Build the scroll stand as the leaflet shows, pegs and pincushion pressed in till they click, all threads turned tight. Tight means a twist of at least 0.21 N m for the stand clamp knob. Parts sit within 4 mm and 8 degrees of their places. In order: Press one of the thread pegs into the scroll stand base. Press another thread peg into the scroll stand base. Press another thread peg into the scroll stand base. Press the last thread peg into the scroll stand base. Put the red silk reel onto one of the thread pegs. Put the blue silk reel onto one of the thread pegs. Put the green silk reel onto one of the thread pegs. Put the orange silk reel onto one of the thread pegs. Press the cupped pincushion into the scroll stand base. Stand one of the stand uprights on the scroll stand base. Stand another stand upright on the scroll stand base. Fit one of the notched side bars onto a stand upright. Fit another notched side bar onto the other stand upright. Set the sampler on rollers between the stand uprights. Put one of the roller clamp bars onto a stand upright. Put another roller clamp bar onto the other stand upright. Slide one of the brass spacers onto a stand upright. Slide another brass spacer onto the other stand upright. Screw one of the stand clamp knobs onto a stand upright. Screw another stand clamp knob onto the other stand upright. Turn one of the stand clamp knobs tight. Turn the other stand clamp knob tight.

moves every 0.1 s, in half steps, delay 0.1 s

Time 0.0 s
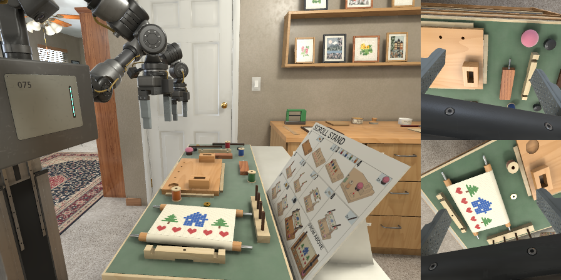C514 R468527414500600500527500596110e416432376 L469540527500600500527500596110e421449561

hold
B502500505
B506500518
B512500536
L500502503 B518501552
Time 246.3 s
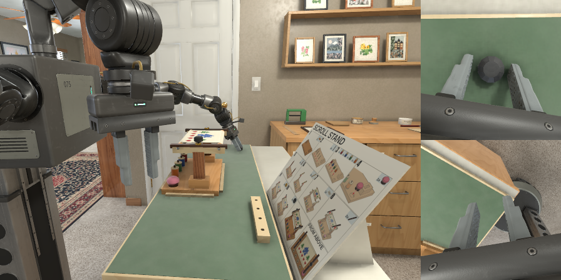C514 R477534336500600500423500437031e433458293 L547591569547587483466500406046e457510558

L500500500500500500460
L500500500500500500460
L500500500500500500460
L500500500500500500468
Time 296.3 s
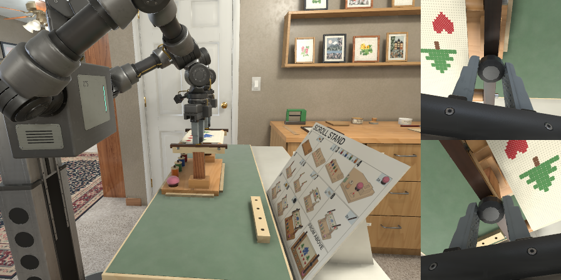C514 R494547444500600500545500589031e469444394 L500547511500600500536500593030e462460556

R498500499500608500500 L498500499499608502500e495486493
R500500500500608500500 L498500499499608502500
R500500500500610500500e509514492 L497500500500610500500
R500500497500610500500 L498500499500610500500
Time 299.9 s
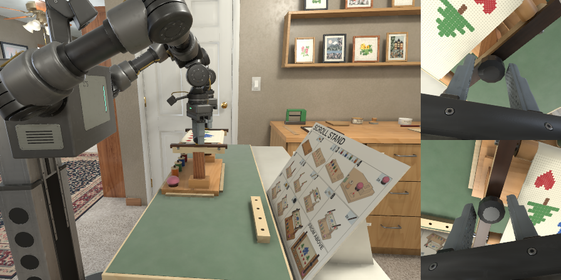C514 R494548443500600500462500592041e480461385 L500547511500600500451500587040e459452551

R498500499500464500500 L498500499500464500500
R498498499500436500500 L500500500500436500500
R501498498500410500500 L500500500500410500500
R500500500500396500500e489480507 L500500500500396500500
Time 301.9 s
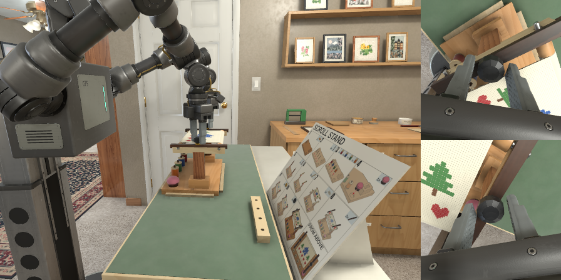C514 R494548443501600500566500425041e471446392 L500547510500600499574500433040e462461556

R500500500500390500500e496496502 L500498500500390500500
R498500499500390500500 L500500500500390500500e502504501
R498500499500392500500e505506497 L500500500500390500500e498494496
R500498500500392500500 L500500500500390500500
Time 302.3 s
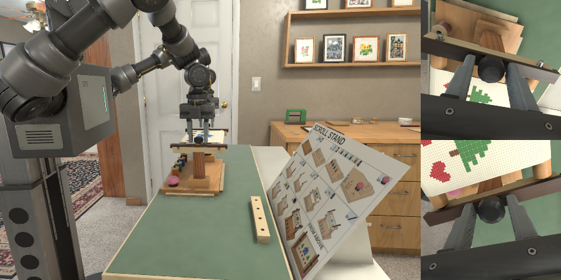C514 R494548443500600500600500494041e469444394 L500547511500600499600500505040e462461556

R500500500500392500500e499500502 L500500500500392500500
R500500500500390500500e500502500 L500500500500392500500e500496497
R500500500500392500500 L500500500500392500500
R498500499500392500500 L498498499500392500500e501498498
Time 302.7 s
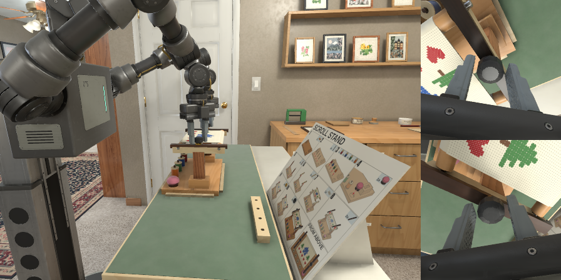C514 R494548444500600500575500566041e469444394 L500547511500600500567500574040e462460556

R498500499500398500500 L498500499500398500500
R499500502500420500500 L499500502500420500500
R500498500500446500500 L500500500500446500500
R501498498498472499500 L500498500500472500500
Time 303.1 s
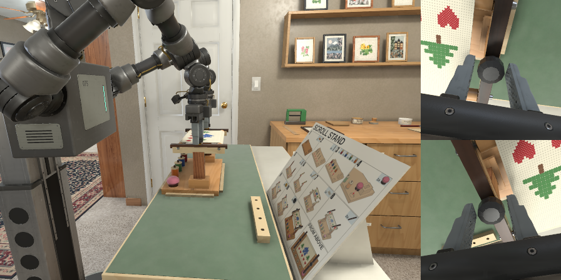C514 R494548444500600500520500598041e467442396 L500547511500600500509500600040e462461556

L500500500
R500500500500500500500
R499500502500502500460 L500500500500500500460
hold
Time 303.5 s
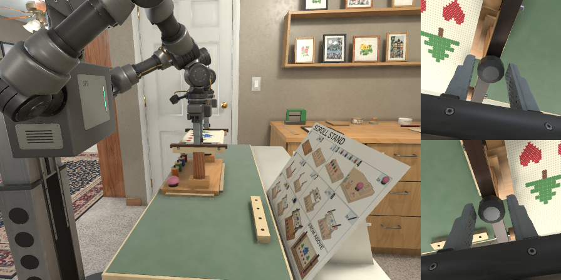C514 R494547443500600500513500599041e467441396 L500547511500600500501500600040e462462557

R500500500500500500500
hold
hold
hold
R500500500500518500500 L500500500500518500500
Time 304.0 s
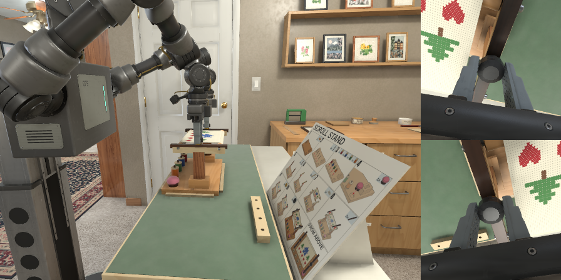C514 R494548443500600500513500599031e467442396 L500547511500600500501500600030e462462557

R500500500500538500500 L500500500500542500500
R500500500500568500500 L500500500500572500500e494486495
R500500500500592500500 L500500500500594500500
R500500500500608500500 L498500499500608500500
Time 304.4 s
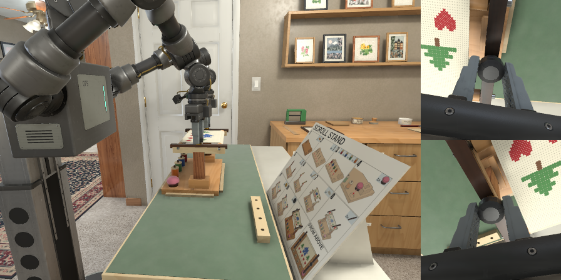C514 R494548444500600500538500592031e468443395 L500547511500600500528500596030e462461556

R500500500500612500500 L498500499500612500500e495484493
R500500500500610500500 L500500500500612500500
R498500499501610498500e512514486 L500500500499612502500
R498500499501612498500 L500500500502614501500
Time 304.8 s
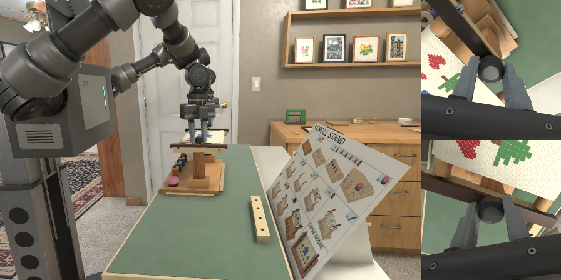C514 R494548444500600500592500539031e471447392 L500547511500600500588500548030e461458555

R500500500500612500500 L498500499500614500500e495482488
R501500498500612500500 L500500500500614500500
R500500500500612500500 L500500500500614500500
R500500500500612500500e509516492 L500500500502614501500e500500497
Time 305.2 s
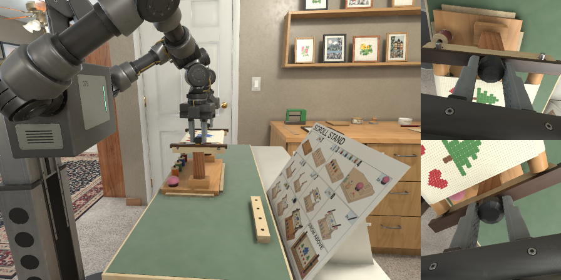C514 R494548444500600500592500461031e474450390 L500547511500600499595500469030e460455553

R500500500500610500500 L500500500502612501500
R500500500500610500500 L499500502500612500500e502502501
R500500500500612500500 L499500502500614500500
R498500499500612500500 L499500502500614500500
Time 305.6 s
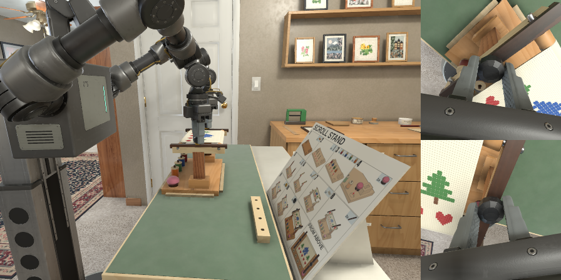C514 R494548444500600500536500407031e476454388 L500547511499600499543500410030e460454553

R498500499500612500500e508514496 L500500500501612498500e501502498
R498500499500612500500 L500500500501614498500
R500500500499612502500 L500500500500614500500
R500500500499612502500 L500500500500614500500e501502498
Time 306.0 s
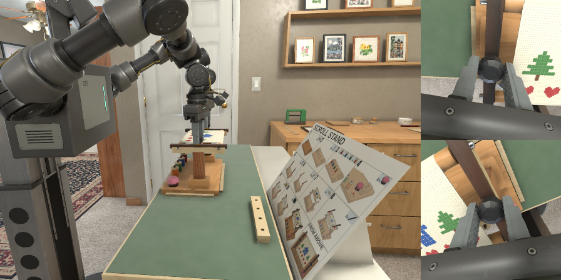C514 R494548443501600501459501409031e478457386 L500547511500600500464500407030e460454553

R500500500500610500500e506512499 L500500500501612498500
R498500499500604500500e497494503 L500500500500612500500e501500498
R498500499500596500500 L500500500500614500500e502504501
R498500499499580502500 L501500498500614500500
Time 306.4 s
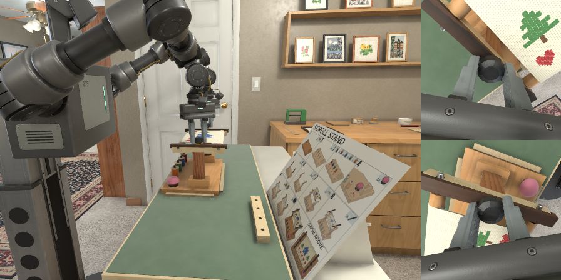C514 R494548443501600500407501463031e479459386 L500547511499600500408499461030e459454552

R500500500499564502500 L501500498500612500500
R501500498500546500500 L501500498500606500500
R501500498500530500500 L500500500500598500500
R501500498500518500500 L500500500500584500500
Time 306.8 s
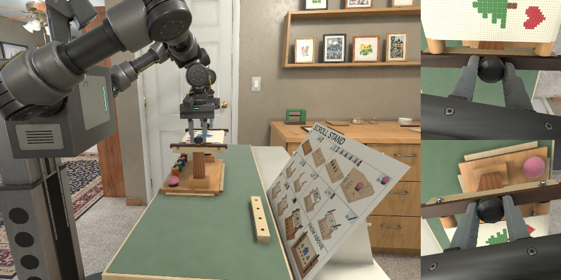C514 R494548444500600500400500506031e480461386 L500547511499600500407499537031e459453551

L500500500500566500500
L500500500500546500500
L500500500500532500500
hold
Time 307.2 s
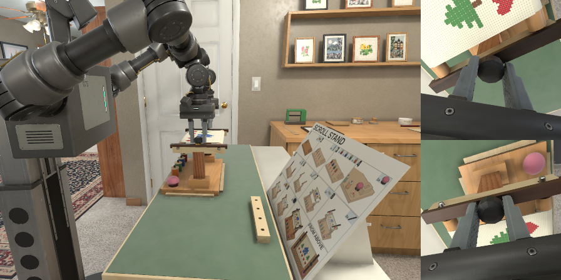C514 R494548443500600500401500513031e480461386 L500547511500600500433500574030e459451550

L500500497500510500500
R500500500 L500500500
hold
hold
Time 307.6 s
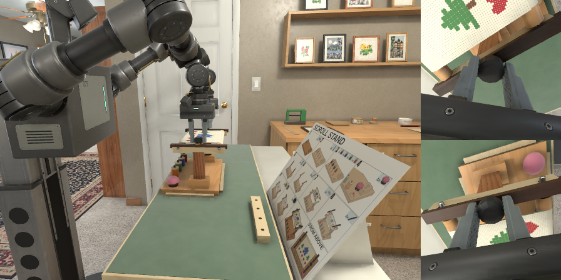C514 R494548443500600500401500513031e480461386 L500547511500600500438500578030e459451550

R500500500500502500515 L500500500500506500516
hold
hold
L500500500500504500500
hold
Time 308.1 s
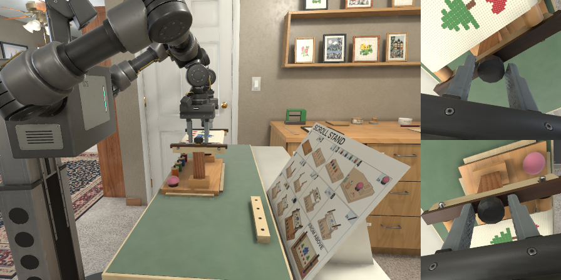C514 R494548443500600500401500513046e480461386 L500547511500600500439500579046e458451550

hold
R498482490500498500500e485470493 L496484502500500500500
R493450471500492500500e466440475 L494454508500498500500
R489430444500486500500e460434445 L481438523500490500500
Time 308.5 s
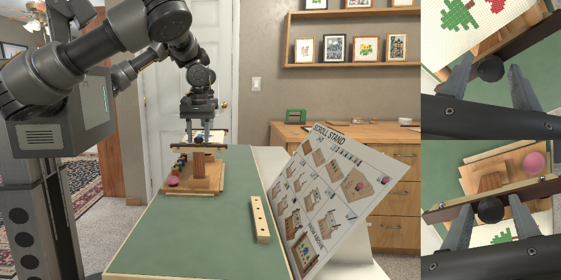C514 R494547443500600500401500513046e479459386 L500547511500600500439500579046e458450550

R483438418500478500500e463452420 L463442545500480500500
R483452402500474500500e463466404 L450456563500474500500e447490570
R485458396500474500500e458472400 L447464573500470500500e445504582
R486460405499476502500 L447468576500468500500
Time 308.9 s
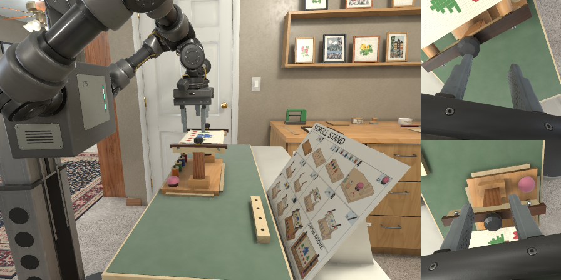C514 R491534427501600500400501499046e471448371 L494535519500600500430500572046e449445559

R485464415499478502500 L447468573500470500500
R487472432499482502500e457476446 L449470567502472501500
R492482454500488500500e462474471 L457476555502476501500
R495490475e475482487 L470482542502482501500
